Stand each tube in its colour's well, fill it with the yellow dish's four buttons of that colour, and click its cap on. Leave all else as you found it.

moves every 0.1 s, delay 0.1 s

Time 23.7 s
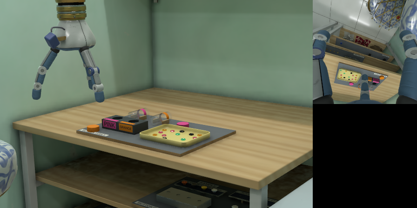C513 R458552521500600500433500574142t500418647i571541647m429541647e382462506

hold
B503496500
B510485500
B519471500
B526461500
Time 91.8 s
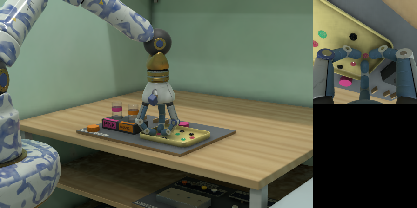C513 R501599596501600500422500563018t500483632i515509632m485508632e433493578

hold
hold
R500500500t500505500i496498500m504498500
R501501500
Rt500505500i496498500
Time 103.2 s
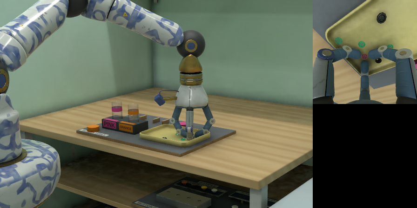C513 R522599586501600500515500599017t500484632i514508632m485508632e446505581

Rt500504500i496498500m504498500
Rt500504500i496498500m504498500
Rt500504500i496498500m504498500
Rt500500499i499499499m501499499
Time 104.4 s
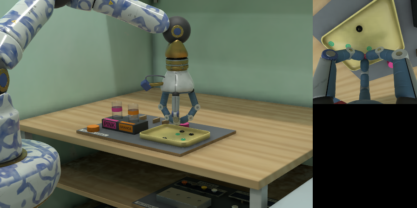C513 R511589594502600501515499599006t500489632i510505632m490505632e436500582

R453476533e459485500
R451482534e460489499
R450487535e462493499
R450493535e464497501
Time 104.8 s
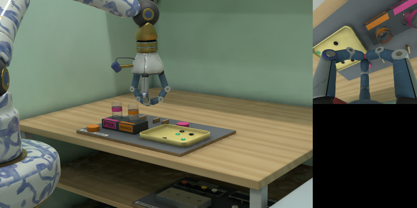C513 R489579610502600501515499599006t500489632i510505632m490505632e414492582

R451499535e467500501
R460504529i493497495e475503502
R470506521e482504502
R484505511
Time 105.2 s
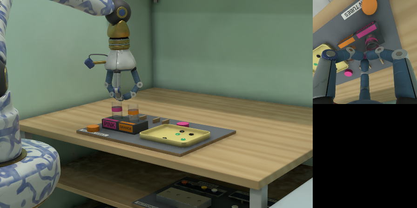C513 R473579622502600501515499599006t500489632i510505632m490506632e405492582

R494502504
hold
hold
R501500499500494500500t500503498i495497497m505498497
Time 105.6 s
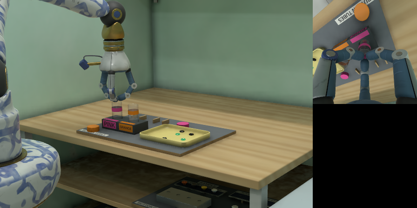C513 R470580623501600501515499599006t500489632i510506632m490506632e402493583

R501499499500489500500t500501499i498499499m502499499
R500499500500487500500t500499500i501500500m499500500
R500499500500486500500t500498500i501501500m499501500
R500499500500486500500t500498500i502501500m498501500
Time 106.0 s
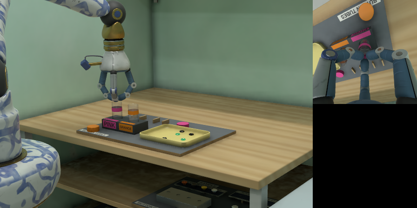C513 R470580623501600501500499600007t500489632i510506632m489506632e403492582

R499498499500486500500t500495500i504503500m496503500
R493492496500485500500t500490500i509505500m491505500e495492493
R485487492500483500500t500485502i513507500m487507500
R476494488500478500500t500487501i511507501m489507501
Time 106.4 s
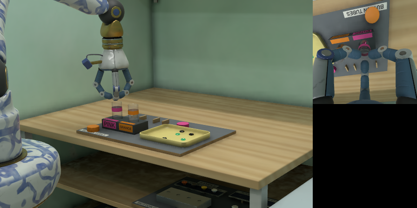C513 R468578622501600501478499598021t500481632i516509632m484509632e403489580

R471507485499473500500t500492500
R470523484499471500500t500497500m497502500
R474534486499473500500t500499500i502501500e492497495
R483534491499481500500e496504503
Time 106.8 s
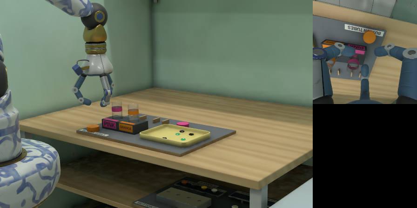C513 R456583616501600501443500582042t500471633i525515633m475515633e398482572

R492527496500488500500e500506506
R497515498
R499506499500498500500
hold
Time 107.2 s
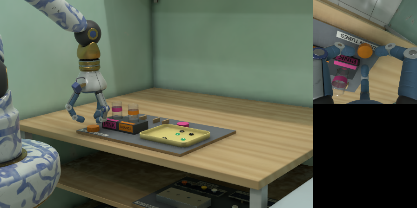C513 R453593615501600500431501572043t500470633i526515633m475515632e398484574

hold
R501503501500501500500
R501507502500501501500
R501510502
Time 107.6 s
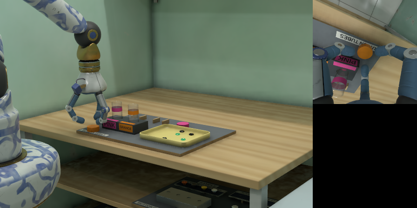C513 R453594615501600500431501573043t500470633i526515633m475515632e398485574

R500510501
R500510500
R500508500
R500504500
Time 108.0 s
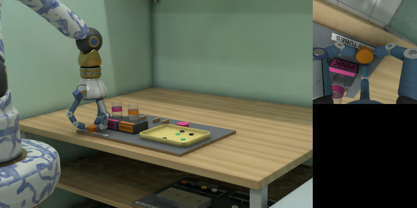C513 R453599615500600500431500573043t500470633i526515633m475515632e399487577

R500501500
hold
hold
R500500500t500506500i496497500m504498500
R500501500
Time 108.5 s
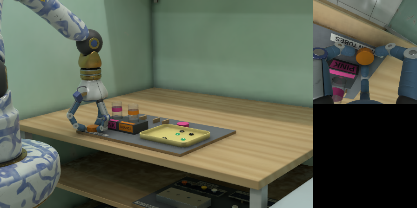C513 R453599615500600500431500573043t500471633i526515633m475515632e400487577

Rt500506500i496497500m504498500
R500501500t500504500i495497500m504498500
Ri495497500m504497500
Rt500501498i495497497m505497497
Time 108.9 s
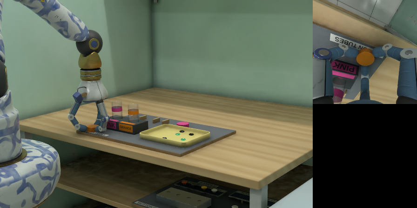C513 R453600615500600500431500573032t500477633i521512633m479512633e400487578

Rt500509493i485492489m515491490
Rt500516488i477487480m523487481
Rt500518488i476487480m524487480
R500497500m524487481
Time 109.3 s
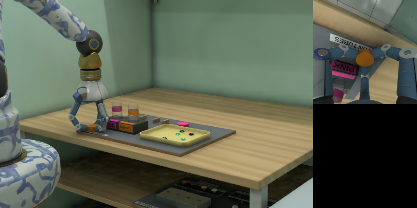C513 R453600615500600500431500573029t500478632i520511631m480511631e400488578

R500492500
R500480500
R501468500e494486485
R503456499e494484482
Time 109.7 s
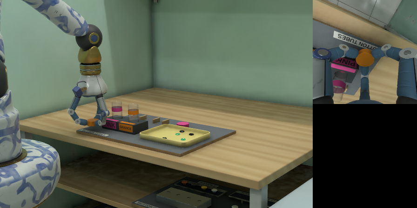C513 R453592616501600501431500573029t500478632i520511631m480511631e399484574

R509452500498500501500e499487485
R527464500492500502500
R546481500485500504500
R557494501482500505500
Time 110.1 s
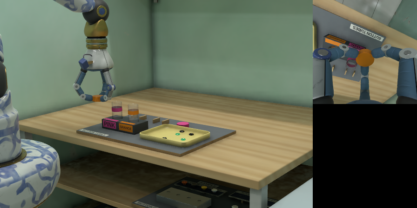C513 R460577615499600493431504573029t500478632i520511631m480511631e400482571

R555500500484500505500
R545504498487501504500
R531507498491501503500
R515505499495500501500
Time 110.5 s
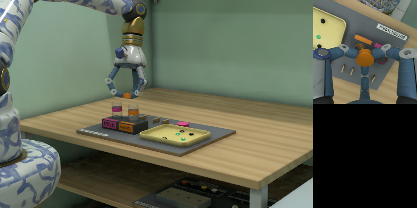C513 R481577614492596472431515571029t500478632i520511631m480511631e419497585

R505502500
hold
R500500500501500500500
R500501500e498502502
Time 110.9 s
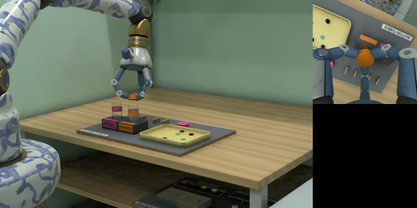C513 R483578614491595469431517570029t500478632i520511631m480511631e424501586

R500502499500500500500
R499504499498500500500
R499505499
R500505499
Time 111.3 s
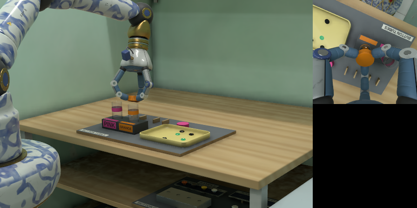C513 R483580614491594468431518570029t500478632i520511631m480511631e423502588

R500504498
R499503497
R498501497
R498500496502500499500
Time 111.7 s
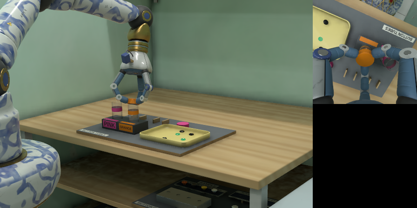C513 R482581613491594468431518570029t500478632i520511631m480511631e423502588

R499501496506500498500t500517489i477486481m524486480
R499502497512500497500
R499503498516500496500
R499503499516500495500
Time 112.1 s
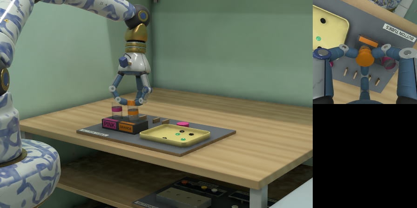C513 R482582612494598480432511572029t500478632i520511631m480511631e420497585

R499504500514500495500
R500505500510500497500
R500505500506500498500e496495497
R500505501
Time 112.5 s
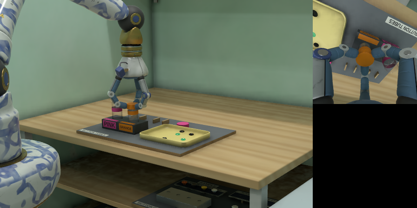C513 R482584612500600498432502573029t500478632i520511631m480511631e417488578

R499507500
R500500500500500500500
hold
hold
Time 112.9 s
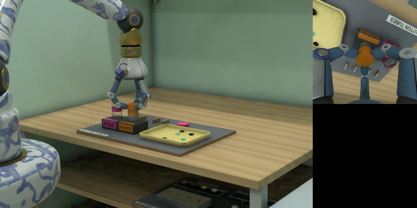C513 R482584613501600499432501573029t500478632i520511631m480511631e416488578

hold
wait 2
R499500499t500516490i479487484m522488483
R499500499500499501500t500507496i489493494m511494494
Rt500499500i499500500m501500500
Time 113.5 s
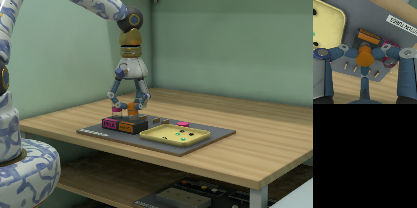C513 R482584613501600499432501573029t500478632i520511631m480511631e416488578

Ri501500500m499500500
R499500500499500500500t500498500i502501500m499501500
R499499500t500498500i502501500m499501500
R500494500t500496500i503502500m497502500
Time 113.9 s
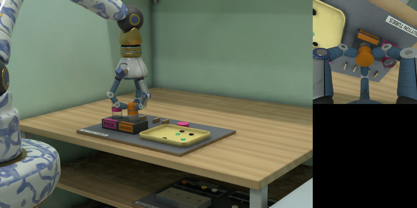C513 R482584612500600499431501573032t500476632i521511632m478512632e416488578

R503487500t500495500i504503500m496503500
R513479501500503500500m497502500
R526478503500507500500t500498501m498501501
R542492506501510500500
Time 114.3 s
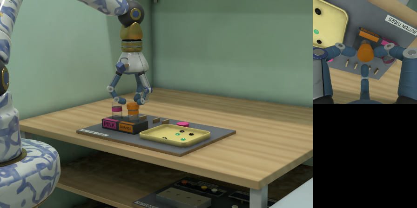C513 R484579613500600498432502574041t500471632i525514632m475514632e417487577

R553511508501513500500i500500501e540531516
R556529508501514500500e545540518
R550538507502512500500e544542513
R542536505502510499500
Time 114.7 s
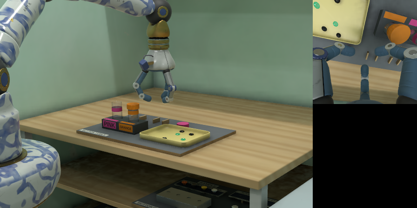C513 R504581615500600499446501584043t500470633i526515633m474515632e432498583

R532527503502508499500
R517514502
R506505501
hold
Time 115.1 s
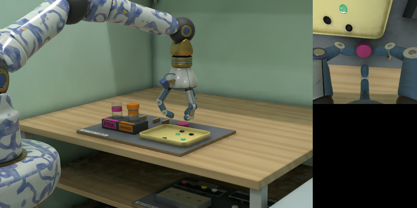C513 R517593617500600500456500590043t500470633i526514633m474515633e445510584

hold
R499509499
R499518499499500500500
R499517499
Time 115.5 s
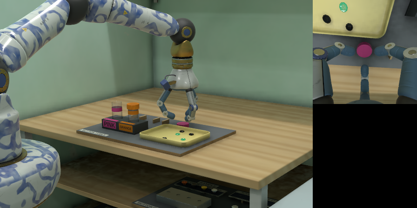C513 R517596617500600501456500590043t500470633i526514633m474515633e445512585

R500510500
R500505500
hold
hold
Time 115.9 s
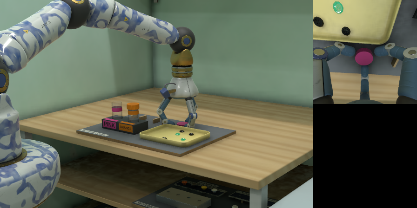C513 R517600617500600500456500590043t500470633i525515633m474515633e446513585

hold
Rt500506500i495497500m504498500
R500501499
Ri495497500m504498500
R500501500t500503500i495497500m504498500
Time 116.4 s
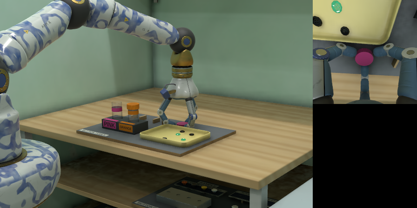C513 R517600617500600500456500590034t500476633i522512633m477513633e446513585

Rt500503500i495497500m504498500
Rt500502498i494497496m505497497
Rt500509493i485491488m515491489
Rt500516488i477487479m523487481
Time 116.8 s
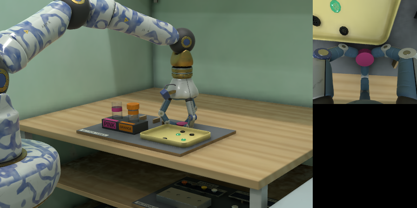C513 R517600617500600500456500590030t500477632i519511632m479511632e446513585

Rt500518488i476486479m524487480
R500497500i476487481m524487482
R498492500
R489483501499503502500
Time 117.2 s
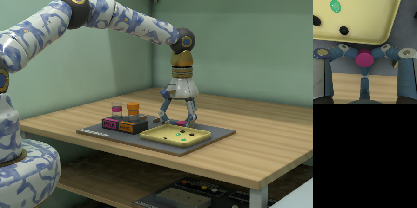C513 R517600617500600500456500590029t500477631i519511632m480511631e446513585

R478475503498506504500i476486480
R465468506496509506500e479485503
R456467507494511507500
R450470509492513508500
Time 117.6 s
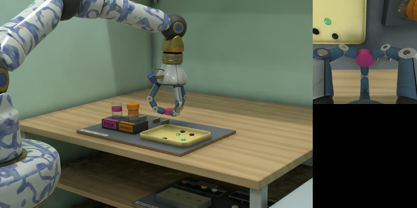C513 R506588618494600497465501594029t500477632i519510632m480511631e440508585

R447475509492514509500
R444482509491514509500
R445487508490514509500e477497505
R453493508491512508500e481502505
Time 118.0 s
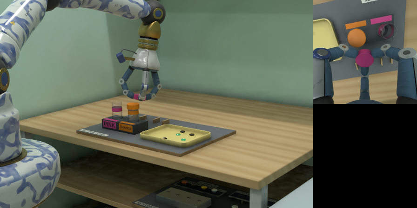C513 R483579622482598488483509598029t500477632i519510632m480511631e429502586

R465497506494509506500e487502504
R481500503496505504500
R493500501
hold
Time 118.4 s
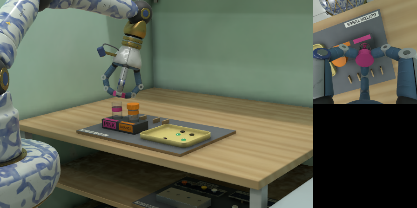C513 R471578624473595483494516598029t500477632i519510632m480511631e423502588

hold
hold
R500502499
R499504499499500501500
R498505499
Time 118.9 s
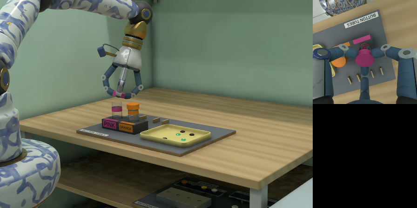C513 R471578624473595483494516598029t500477632i519510632m480511631e423502588

R499505499499500501500
R499505499
R499504499
R498502499
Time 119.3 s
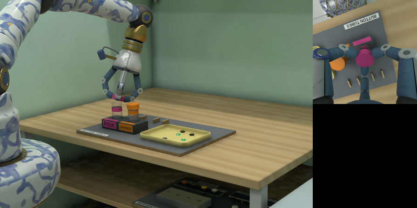C513 R470581623471594481493517598029t500477632i519510632m480511631e423504588

R497501498501500499500
R497501497501500498500
R496501497503500495500
R497502499506500490500
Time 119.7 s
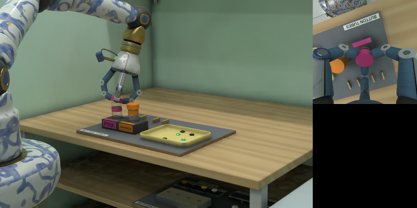C513 R469581623473595482494517598029t500477632i519510632m480511631e421502588

R498502499509500486500
R499504499509500486500
R500505499508500487500e472488492
R500505500505500490500
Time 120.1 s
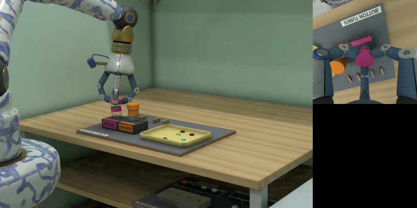C513 R469583623489599493496506600029t500477632i519510632m480511631e411495585

R500505500503500494500
R500506500501500497500
R499507500
R499499500
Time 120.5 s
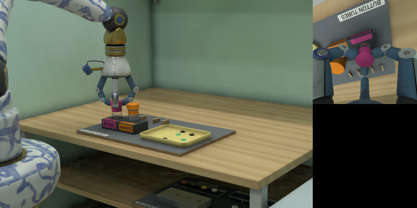C513 R470584623500600499496501600029t500478631i519511632m480512631e405493583

R500499499500500501500
hold
hold
R499500500
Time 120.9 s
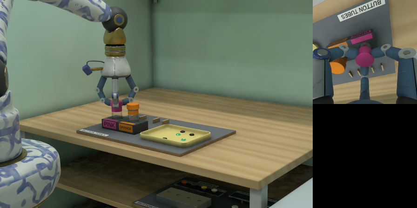C513 R470584623499600499496501600029t500478632i519511632m480511631e405493583

hold
Rt500511493i484491489m515491490
R499500500t500502499i497498499m503498499
Rt500499500i501500500m500500501
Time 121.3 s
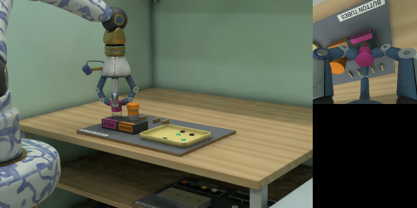C513 R470584623499600499496501600029t500478632i519511632m480511631e405493583

R499501500t500498500i501501500m499501500
R499501500499500500500t500498500i501501500m499501500
Rt500498500i502501500m498501500
R500498500t500495500i505503500m496503500
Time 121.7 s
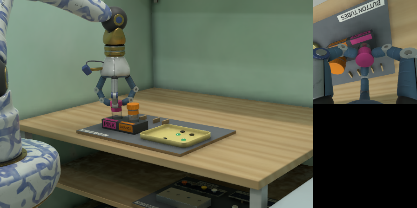C513 R469584623499600498496502600033t500475632i521512632m478512632e405493583

R500492499m495503500
R499483497t500497501m497502501
R494475492m500501501
R489468486501500500500e486479480
